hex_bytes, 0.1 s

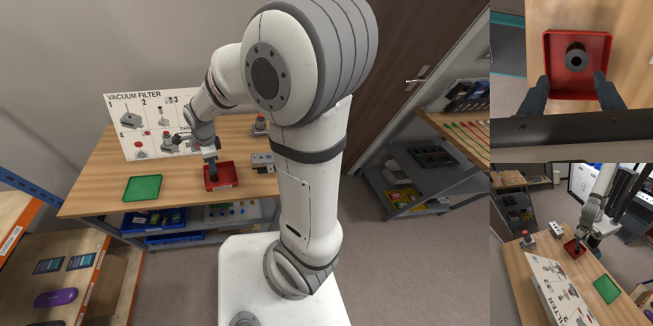R -128 525 407, 0 100 0, -33 0 94, 56. Camera 657, 0 79 61, 100 0 0

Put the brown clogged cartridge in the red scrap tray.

7A972274E7F78047FF45B
